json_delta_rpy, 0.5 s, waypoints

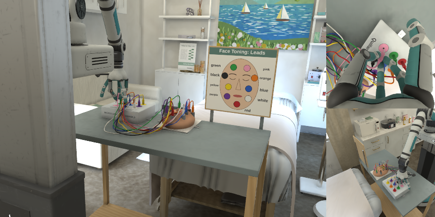R 629 190 107, 0 0 -100, 96 -26 0, 7, tips 0 -12 146, 89 -29 145, 7 10 147, -6 8 146, -90 -29 145. Base. Camera -589 -612 430, 88 40 -25, 41 -91 3

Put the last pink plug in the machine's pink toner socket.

{"arm": {"position": {"x": -0.4, "y": 0.3, "z": -16.6}, "rotation": {"roll": 0.1, "pitch": -0.2, "yaw": 0.2}, "grip": 0.00, "thumb": {"thumb_x": 0.0, "thumb_y": 6.5, "thumb_z": -3.5}, "index": {"index_x": 1.4, "index_y": -0.2, "index_z": -0.4}, "middle": {"middle_x": -4.0, "middle_y": -5.9, "middle_z": -3.9}, "ring": {"ring_x": 3.5, "ring_y": -4.4, "ring_z": -3.0}, "little": {"little_x": 0.1, "little_y": 0.0, "little_z": 0.1}}, "base": {"forward": 0.1, "left": 0.1, "turn_left": 0.0}}
